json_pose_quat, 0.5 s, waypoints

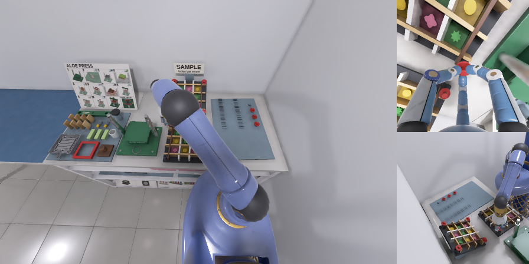R 498 340 91, 1 -1 -100, 1 100 -1, 11, tips 0 -12 146, 13 7 146, -11 6 146. Base. Head 1 57. Camera 10 153 733, 54 1 -84, 2 -100 0
{"arm": {"position": [0.498, 0.340, 0.091], "rotation": [0.003, 0.004, 1.000, -0.004], "gripper": 0.011, "thumb": [0.000, -0.012, 0.146], "index": [0.013, 0.007, 0.146], "middle": [-0.011, 0.006, 0.146]}, "base": [0.000, 0.000, 0.000], "head": [0.024, 0.994]}

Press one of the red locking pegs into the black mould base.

{"arm": {"position": [0.498, 0.342, 0.086], "rotation": [0.004, 0.004, 1.000, -0.003], "gripper": 0.000, "thumb": [0.000, -0.006, 0.143], "index": [0.005, 0.002, 0.141], "middle": [-0.004, 0.002, 0.142]}}
